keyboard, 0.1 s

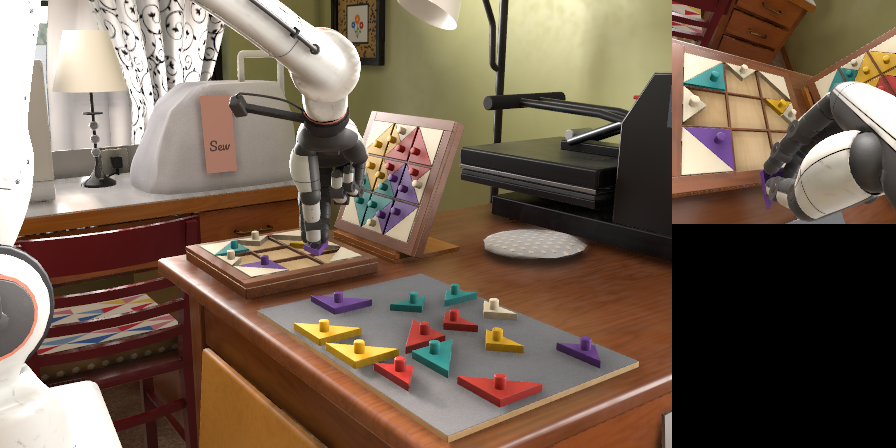R -34 279 1056, -1 100 1, 4 -1 100, 1, tips 22 53 176, 34 75 179, 9 76 177, -14 61 80, -32 60 72. Camera 371, 0 24 97, 100 0 0

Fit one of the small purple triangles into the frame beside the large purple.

> a9 w4 e4 x1
